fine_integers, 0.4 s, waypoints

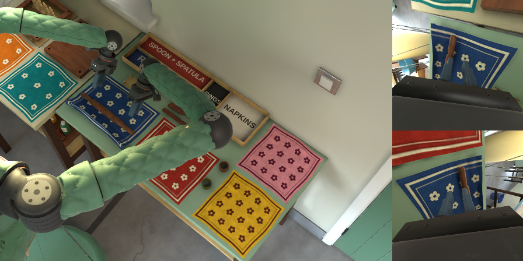R 656 -164 61, -56 15 -82, -79 22 58, 22. L 710 35 62, -55 15 -82, 79 -22 -57, 23. Base. Camera -161 -813 1809, 43 19 -88, 42 -91 0
65580,-16438,6115,16306,-21360,-6757,2207,71010,3542,6212,-20803,-15898,5018,2308,0,0,0

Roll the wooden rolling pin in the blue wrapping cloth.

65580,-16438,6315,16302,-21359,-6751,2207,71010,3542,6212,-20800,-15895,5021,2308,0,0,0
